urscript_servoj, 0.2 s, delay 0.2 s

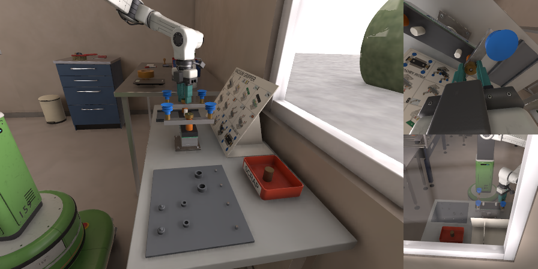R joints -81 83 115 119 -71 -72 94, 629 126 163, 0 0 -100, -68 73 0, 28. Torso joints 561. Base. Camera 564 -649 395, 16 88 -45, 99 -16 3
servoj([-1.4174, 1.4403, 2.0040, 2.0767, -1.2306, -1.2634, 1.6473])
rq_move(178)
set_torso([0.561])
set_base([0.000, 0.000, 0.0000])

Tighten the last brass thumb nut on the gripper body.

servoj([-1.4137, 1.4486, 2.0109, 2.0743, -1.2367, -1.2509, 2.3526])
rq_move(254)
set_base([0.000, 0.000, 0.0001])
